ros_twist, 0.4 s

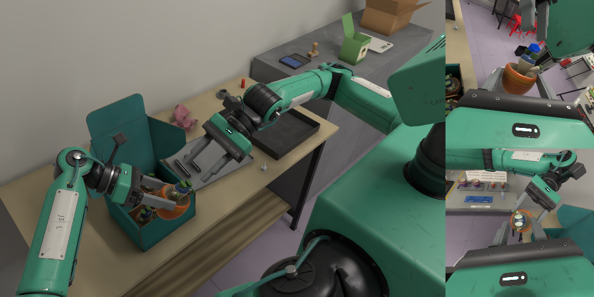R 430 146 376, 7 86 -50, 97 6 23, 47. L 454 213 310, -59 -69 -43, -80 45 38, 76. Base. Camera 31 467 906, 52 -52 -68, -68 -74 4

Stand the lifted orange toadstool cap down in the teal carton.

right_twist: {linear: {x: 0.006, y: 0.050, z: -0.053}, angular: {x: 0.07, y: -0.02, z: -0.05}}
right_gripper: {position: 0.047}
left_twist: {linear: {x: 0.000, y: 0.000, z: 0.000}, angular: {x: 0.00, y: 0.00, z: 0.00}}
left_gripper: {position: 0.068}
cmd_vel: {linear: {x: 0.000, y: 0.000}, angular: {z: 0.000}}
